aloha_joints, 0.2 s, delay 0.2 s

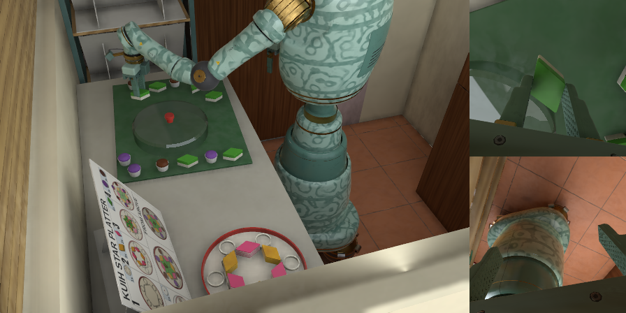R joints 32 44 -70 119 71 -103 101, 294 -175 -8, 0 1 -100, 0 -100 -1, 110. L joints 41 30 -9 73 81 -135 67, 521 411 103, 1 0 -100, 30 -95 0, 35. Torso joints 377. Base. Camera -528 1360 1034, 41 -61 -67, -83 -56 0
[0.715, 0.515, -0.156, 1.279, 1.411, -2.360, 1.173, 0.31, 0.558, 0.761, -1.229, 2.071, 1.247, -1.799, 1.761, 1.00, 0.377, 0.000, 0.000, 0.000]

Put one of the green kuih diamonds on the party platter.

[0.419, 0.790, -0.068, 1.644, 1.769, -2.446, 1.486, 0.29, 0.556, 0.761, -1.229, 2.067, 1.244, -1.796, 1.758, 1.00, 0.378, 0.000, 0.000, 0.000]
